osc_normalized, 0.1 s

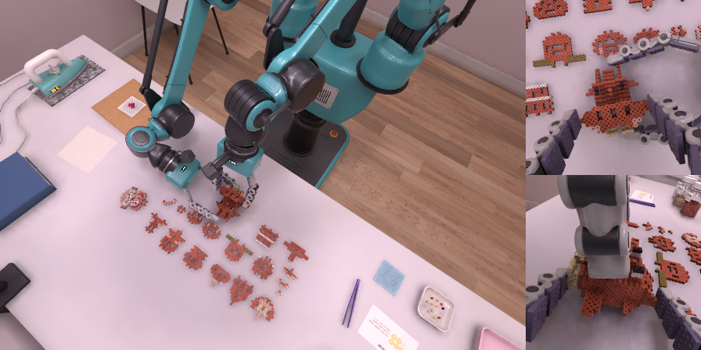R 650 27 29, -9 92 -37, 99 10 0, 89. L 635 42 92, 28 3 -96, 10 -100 0, 74. Camera 784 190 651, -38 -19 -91, -58 81 7

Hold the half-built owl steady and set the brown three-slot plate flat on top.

[0.000, 0.000, 0.000, 0.000, 0.000, 0.000, -0.47, -0.001, 0.000, -0.003, 0.000, -0.005, -0.001, -0.14]
